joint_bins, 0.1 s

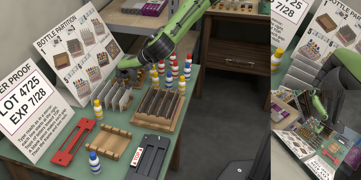R joints -21 50 95 -66 98, 344 -558 95, 10 -13 -99, 26 -95 15, 4, tips 15 33 124, 16 60 125, 6 44 74, -10 40 66. Torso joints 847. Base. Camera 871 25 688, -55 -56 -62, -68 73 -5

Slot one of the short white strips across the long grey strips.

130 126 122 133 126 11 128 128 128 128 128 128 128 128 128 128 128 128 128 128 128 128
